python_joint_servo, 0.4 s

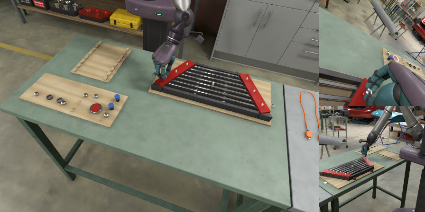R joints -40 39 1 112 -76 33 128, 471 233 937, 0 0 -100, 94 -34 0, 10, tips 16 32 124, 24 57 125, 6 56 126, -10 42 56, -22 42 50. Torso joints 761. Base. Camera 1105 404 1525, -61 -18 -77, -33 94 4
arm.servo_j([-0.695, 0.674, 0.017, 1.951, -1.332, 0.578, 2.233])
arm.gripper.move(0.010)
arm.move_thumb(0.016, 0.032, 0.124)
arm.move_index(0.024, 0.057, 0.125)
arm.move_middle(0.006, 0.056, 0.126)
arm.move_ring(-0.010, 0.042, 0.056)
arm.move_little(-0.022, 0.042, 0.050)
torso.move(0.761)
base.move(0.000, 0.000, 0.000)

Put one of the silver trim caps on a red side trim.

arm.servo_j([-0.706, 0.702, 0.002, 1.948, -1.364, 0.564, 2.275])
arm.gripper.move(0.000)
arm.move_thumb(0.015, 0.046, 0.120)
arm.move_index(0.022, 0.052, 0.123)
arm.move_middle(0.006, 0.047, 0.122)
arm.move_ring(-0.011, 0.043, 0.056)
